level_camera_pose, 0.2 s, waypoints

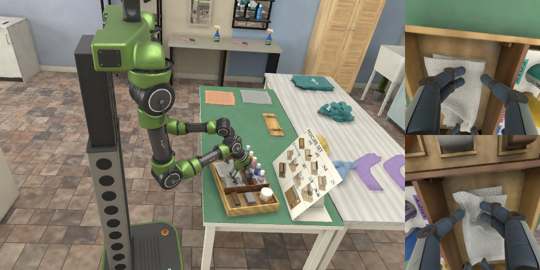R 259 996 1093, 0 100 0, -98 0 -21, 28, tips 0 -24 145, 12 21 147, -12 21 146. L 228 996 1257, 0 100 0, 98 0 21, 27, tips 0 23 145, 12 -21 147, -12 -21 146. Base. Camera 1866, 4 56 83, 100 -7 0
R565749523500600500402500479028t500500500i500500500m500500500 L557749564500600500598500521027t500500500i500500500m500500500 B500500500

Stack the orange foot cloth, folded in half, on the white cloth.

R565749523500600500402500479031t500499501i500502500m500502501 L557749564500600500598500521030t500501500i500498500m500498500
